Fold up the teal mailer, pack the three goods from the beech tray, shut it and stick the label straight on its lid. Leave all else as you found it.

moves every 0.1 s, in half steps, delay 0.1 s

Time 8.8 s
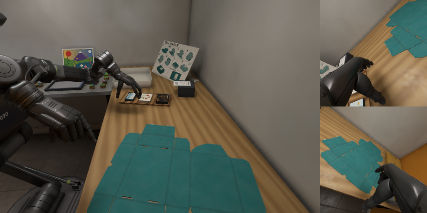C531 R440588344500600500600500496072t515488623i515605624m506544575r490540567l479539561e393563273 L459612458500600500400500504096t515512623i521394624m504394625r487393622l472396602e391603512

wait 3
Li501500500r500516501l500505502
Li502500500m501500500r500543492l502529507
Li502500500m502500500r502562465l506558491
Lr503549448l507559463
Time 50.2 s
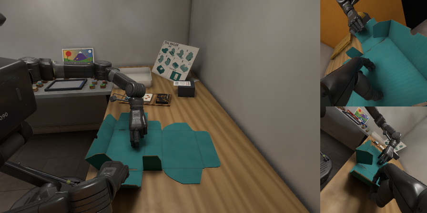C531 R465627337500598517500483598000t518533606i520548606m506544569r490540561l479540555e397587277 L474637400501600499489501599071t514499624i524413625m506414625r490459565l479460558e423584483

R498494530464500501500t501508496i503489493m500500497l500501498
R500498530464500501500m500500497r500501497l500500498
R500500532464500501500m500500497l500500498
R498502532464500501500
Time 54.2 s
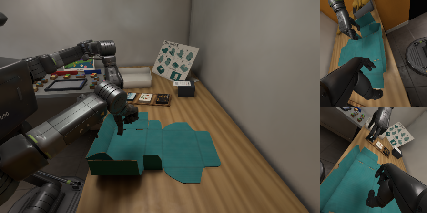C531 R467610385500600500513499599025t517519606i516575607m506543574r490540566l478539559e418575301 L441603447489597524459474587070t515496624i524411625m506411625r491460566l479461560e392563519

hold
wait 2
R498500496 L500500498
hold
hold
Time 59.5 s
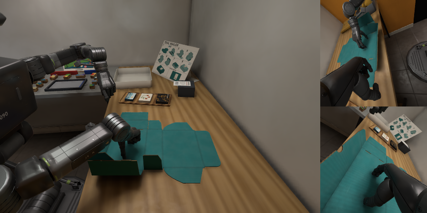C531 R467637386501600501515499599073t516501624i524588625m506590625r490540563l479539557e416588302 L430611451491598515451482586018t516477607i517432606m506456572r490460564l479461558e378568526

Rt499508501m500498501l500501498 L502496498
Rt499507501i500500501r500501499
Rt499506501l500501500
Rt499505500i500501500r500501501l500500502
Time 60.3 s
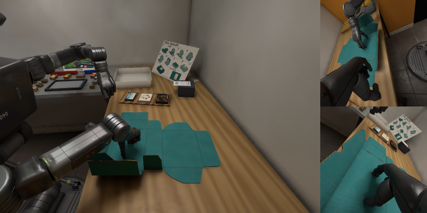C531 R467637386500600501515499599072t515501624i524587625m506590625r490541561l478540555e417588302 L430611451491598515451482586024t516481606i517426608m506456574r490460566l479461559e378567526

Rt500510500m500497500r500501498 Li503505503
Li503489503
Rt500509501m500498501 Li503489503
Rt500507501i500500501 Li502489502
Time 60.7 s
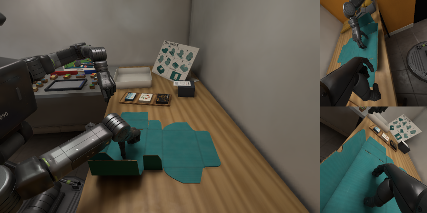C531 R467637386500600501515499599073t515501624i524587625m506589625r490542559l478540554e416588302 L430611451491598515451482586027t516481606i521422613m506456574r490460566l479461559e378567526

Rm500499501r500499501l501500501 Li502488501
Rt500506500i500501500r500499502l501500502 Li501488501
Rr500499503 Li501488500
Rt500509501i500499500m500498500r500500501 Li501488499
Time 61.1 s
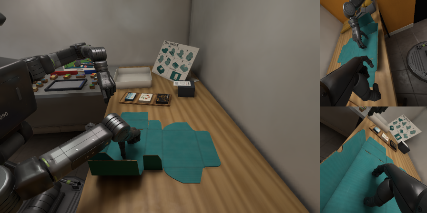C531 R467637386500600501515499599072t515501624i524587625m506589625r490541561l479540556e416588302 L430611451491598515451482586034t516481606i523408614m506456574r490460566l479461559e378567526

Rt500508501 Li501488498
Rt500507501i499500500l500500499 Li501488498
Ri500501500m500499500 Li501488497
Rl500499500 L498500500502500500500i501488496
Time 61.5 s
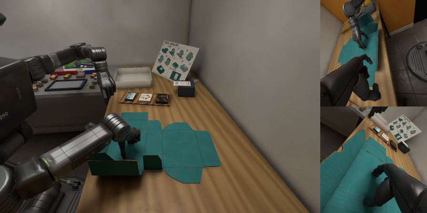C531 R467637386500600501515499599072t515501624i523587625m506589625r490541561l479540555e416588302 L430611451491598515451482586041t516481606i524393612m506456574r490460566l479461559e378567526

Rr500500501l500500501 L492514504512502506500i501489496
Rt500506500 L486528508524506512500i500492497
L482536510532508516500i500494499
L484538512534508518500
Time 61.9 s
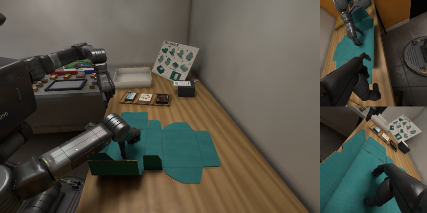C531 R467637386500600501515499599073t515501624i524587625m506590625r490541562l478540556e416588302 L427616454485595529456468584047t516481606i525381608m506456574r490460566l479461559e382567524

L490546512530508516500i500496500
Rt500505501 L500558514524508512500i500496499
Rr500500501l501500501 L510562512514504508500i500496499
Rm500499501 L520556512i500496499
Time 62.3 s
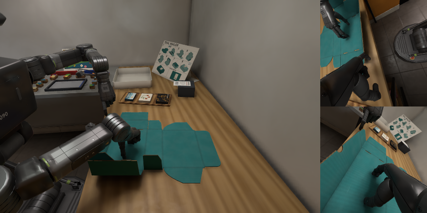C531 R467637386500600501515499599073t515501624i524587625m506590625r490541562l479540556e416588302 L427626457479587545463450579050t516481606i525376607m506456574r490460566l479461559e390569521

Ri500501500 L538524509i501496499e514502492
L552492507i501496499e520490488
Rt500507500i500501500m500499500 L560472499i501496499
Rt500508500i500499500r500500499l500500499 L556472489i500496498
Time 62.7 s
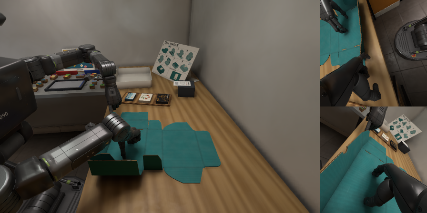C531 R467637386500600501515499599073t515501624i524587626m506589625r490541563l479540557e416588302 L436628459478587545463450578052t516481606i526371606m506456574r490460566l479461559e394569518

Rm500498500r500500498 L552470473i499495498
Ri500499500l500500498 L543472459i499495496
Rt500506501i500501500m500499501l500500499 L533478448i498494496
L521484440i499494495
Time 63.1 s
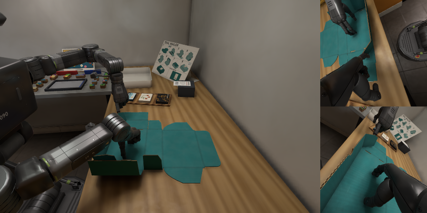C531 R467637386500600501515499599073t515501624i524588625m506589625r490541561l479540556e416588302 L445623452478587545463450578055t516481606i525366603m506456574r490460566l479461559e402567512

Rt500505501r500500501l500500501 L507490434
Rr500500502l500500502 L495496434i501496497e535490463
L479506438i503498499
Rt500508500i500499500m500499500l501500500 L467514444i504499500
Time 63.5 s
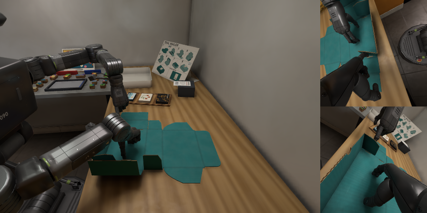C531 R467637386500600501515499599073t516501624i524588625m506589625r490541563l478540557e417588302 L444622439479587545463450578057t516481606i525361601m506456574r490460566l479461559e410566504

Rt500509500m500498500r500500499 L457524457i505500501
Rr500500498l500500498 L458526467i505499500
Rt500508501m500498501 L470518480i503498499
R496520496t499507501m500499501l500500499 Li501496496
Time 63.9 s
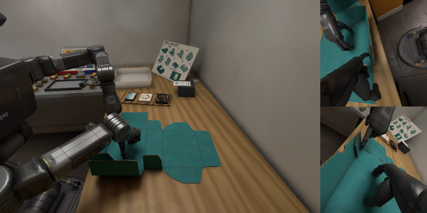C531 R467637386500600501515499599073t516501624i524588625m506590625r490541562l478540556e417588302 L437627432479587545462450578058t516481606i528360601m506456574r490460566l479461559e412567502

Rt499506501i500499501 L496502498i501493492
Rr500500501l501500501 Li500492489
Li498493490
Rt500509500i500498499m500497500 Li497496494
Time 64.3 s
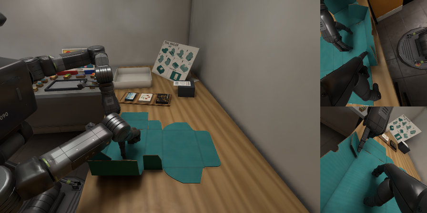C531 R467637386500600501515499599073t516501624i524588626m506589625r490541562l479540556e417588302 L436627432479587545463450578062t516481606i527352591m506456574r490460566l479461559e412568502

Rt500514501i500496500m500495500r499500498l500500499 Li497501502
Rt500517500i500494500m500494500l500500498 Li499505507
Rt500514500i500497500m500495500r500500497 Li501506509
Rt500511500i500498500m500498500r500501497l500501498 Li504509510
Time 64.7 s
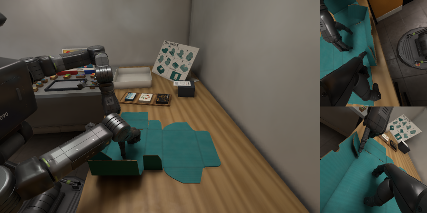C531 R467637386500600501515499599068t516503624i524586626m506586625r490541560l479540555e417588302 L436627432479587545463450578061t516481606i525354594m506456574r490460566l479461559e412568502

Rt500507500i499500500l500501498 Li506510511
Rt500504500i500501500m500501500r500501499 Li507507506
Rt500503501r500500501l501500501
Rt500502501i500502500r500500502l501499502 L498500500i504500499
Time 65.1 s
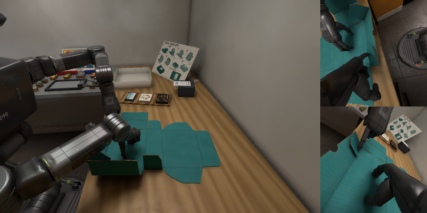C531 R467637386500600501515499599066t516505624i524586626m506586625r490542558l478541553e417588302 L437627432479587545462450578057t516481606i529361601m506456574r490460566l479461559e412568502

Rm500502501r500499503l501499503 Li501496495
Rt499501500r500499503 L508494508i489524518
Rr500499503l500499502 L530478528i485554520
Rl500500502 L545466551i487554514
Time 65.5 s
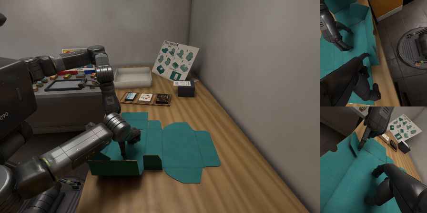C531 R467637386500600501515499599067t516505624i524587626m506586625r490541562l479540556e417588302 L439625434479587545463450578047t516481606i520382616m506456574r490460566l479461559e411567503

Ri500502500r500500502l500500502 L539466565i495536496
L535468574498502498500i501518488
L539466579492506494500t500498500i500504500e457492541
Rt500501500m500503500r500500501 L557470571484510490500t501493499i501506503m500500498r500500498l500500498e462498535
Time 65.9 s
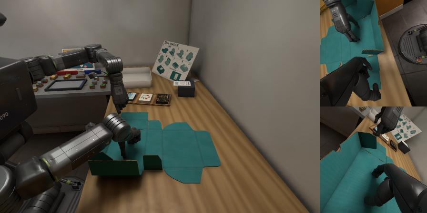C531 R467637386500600501515499599068t516504624i524587626m506586625r490541564l479540558e417588302 L447619449481588543463453580026t516480606i516422611m506456574r490460566l479461559e404566510

L579486545478514486500t501500500i500502496m500500501r499500500l501500500e482508516
L594504513476518480500t500502500i501501493m500500501l500500501e504518498
L602518485474518476500i500498494r500500501l500500501e522522482
Rl500500501 L600528469474518476500i500501499
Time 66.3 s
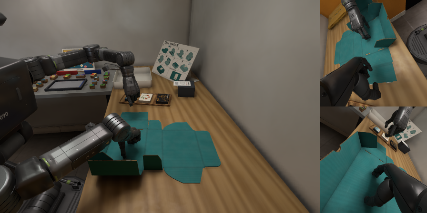C531 R467637386500600501515499599069t516504624i524587625m506588625r490540565l479540558e416588302 L465619453496596529468471590026t516480606i516423608m506456574r490460566l479461560e404568511

L601532463474518476500t500496499i501509498m500500498r500500499l500500499
L597536463474516474500t500501500i500502500m500501500r500501500l501500500
L587546461472514476500t500501500r500501500
L573558461468510480500m500500501r500500501
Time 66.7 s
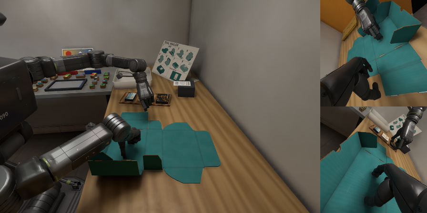C531 R467637386500600501515499599069t516504624i524588625m506588625r490540565l478540559e417588302 L486626445513599510476494597023t516480606i516426607m506457574r490460566l479461559e410577504

L557570463466504486500i500499500
L538562471472500490500e510554476
L518536484484500494500
hold
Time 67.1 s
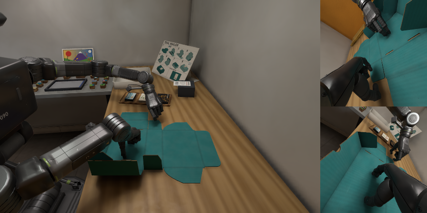C531 R467637386500600501515499599069t516504624i524587625m506588625r490540565l478540559e416588302 L495638440520598491478513597025t516481606i516425608m506456574r490460567l479461560e413587499

L500498496
hold
L498500496
L498506494
L496514492
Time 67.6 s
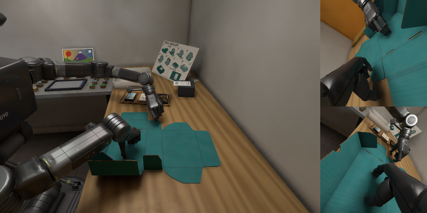C531 R467637386500600501515499599069t516504624i524588625m506588625r490540565l478540559e416588302 L495638439520597491478514597025t516481606i516425607m506456574r490460567l479461560e413588498

L496518492
L498518490
L500510484
L500504478498500500500
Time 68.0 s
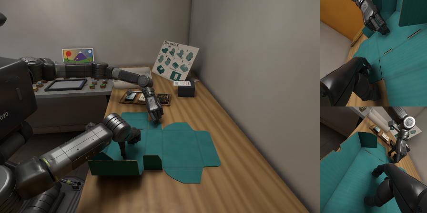C531 R467637386500600501515499599069t516504624i524588625m506588625r490540565l478540559e416588302 L495641438520597491478514597025t516481606i516425607m506456574r490460567l479461560e413589497

L498494482490502498500t502500500
L496482490480504496500
L496468490472506494500t502498500
L496456486470506492500
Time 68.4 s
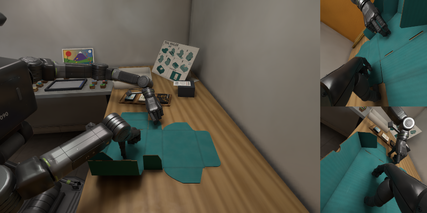C531 R467637386500600501515499599069t516503624i524587625m506588625r490540565l478540559e417588302 L495639436522596482480522595027t516482607i516425607m506456574r490460567l479461560e411592498

L496452478472506492500t502497499
L496454474476504494500e496504502
L496458466484504496500t503496498
L496466466t503496499
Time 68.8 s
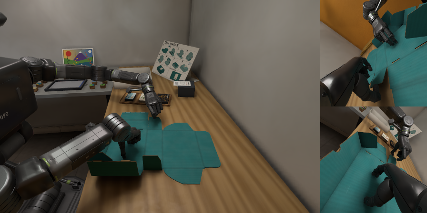C531 R467637386500600501515499599070t516503624i524586625m506588625r490540565l478540559e416588302 L494630433525590465484539591027t515483607i516425607m506456574r490460567l479461560e410593500

L498488494504500502500t504496499
L498518530514498506500
L499538542520496506500
L500544528518496504500t499501500
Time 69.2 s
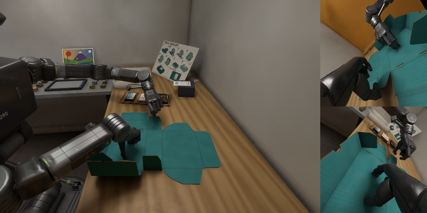C531 R467637386500600501515499599070t516504624i524587625m506589625r490540565l478540559e416588302 L494630435524592470484535592023t519479606i516425607m506456574r490460567l479461560e410591500

L500546510518496504500t497502501
L500548504516496504500
L500530502512498502500
hold
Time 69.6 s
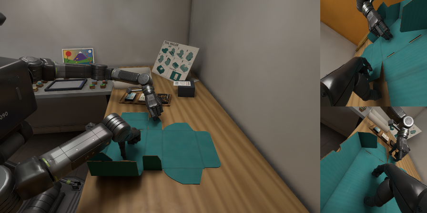C531 R467637386500600501515499599070t516503624i524587625m506589625r490540565l478540559e416588302 L494639438522596481480523595024t517480606i516425607m506456574r490460567l479461560e411592499

hold
L500498498
hold
L500500492
L500500478496500500500e508498494
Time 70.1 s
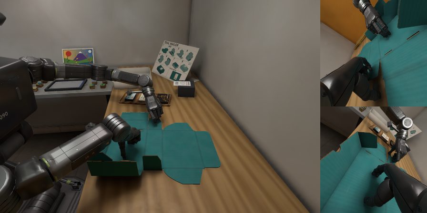C531 R467637386500600501515499599070t516503624i524587625m506589625r490540565l478540559e416588302 L494640438522596482480522596025t516480606i516425607m506456574r490460567l479461560e411592498

L501500464
L501500460494502500500
L501490462490504498500
L500470474482504496500
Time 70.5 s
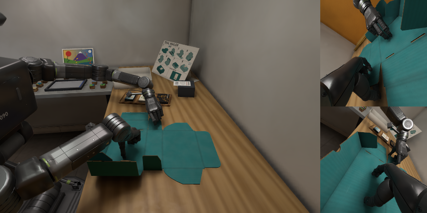C531 R467637386500600501515499599070t516503624i524587625m506589625r490540565l478540559e416588302 L495640431522595479481525595025t516480606i516425607m506456574r490460567l479461560e413593496

L498452478476504494500
L498448476478504494500
L498454466486502496500
L499460456
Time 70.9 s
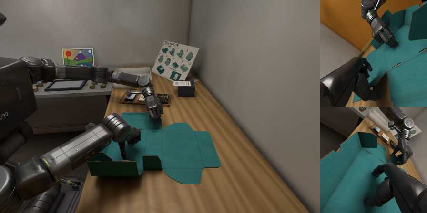C531 R467637386500600501515499599070t516503624i524587625m506588625r490540565l478540559e416588302 L495631426524590465485539591025t516481607i516425607m506456574r490460567l479461560e412594496

L499470448504500500500e518478486
L501482442510498502500t500500499e526470478
L499496438516496504500
L499508438520496506500
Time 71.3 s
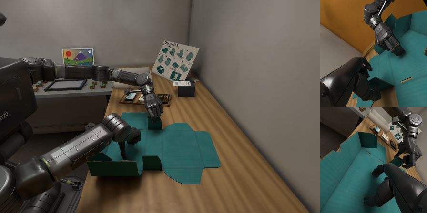C531 R467637386500600501515499599070t516503624i524587625m506588625r490540565l478540559e416588302 L495627415524592468484536592025t516481606i516425607m506456574r490460567l479461560e417589492

L499520442522496506500t501500500
L501532448524496506500
L501542454524496506500
L501546462522496506500t501499500
